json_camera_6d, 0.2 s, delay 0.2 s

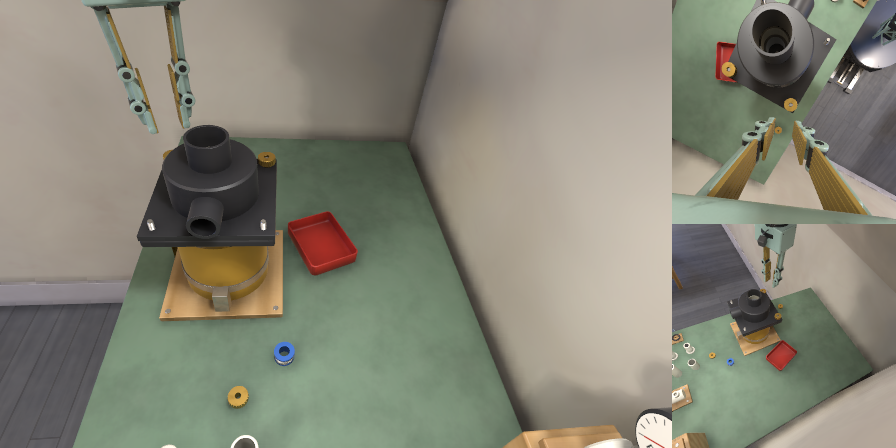R -269 -176 601, -7 71 70, -89 28 -37, 36. Camera 581, 9 -71 -70
{"arm": {"position": [-0.269, -0.176, 0.601], "rotation": [0.455, 0.645, -0.614, -0.888, 0.276, -0.368], "gripper": 0.036}}

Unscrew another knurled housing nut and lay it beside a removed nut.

{"arm": {"position": [-0.257, -0.146, 0.574], "rotation": [0.034, 0.688, -0.725, -0.997, -0.023, -0.068], "gripper": 0.036}}
